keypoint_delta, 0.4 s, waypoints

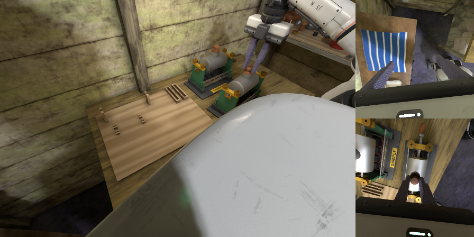R 290 321 536, -1 100 2, 66 2 -75, 28. L -561 235 -88, 0 100 0, 69 0 72, 128. Base. Head -46 50. Camera 530, 0 77 64, 100 0 0

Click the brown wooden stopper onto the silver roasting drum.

R499500501499500500499500500 L500500500 B500500500
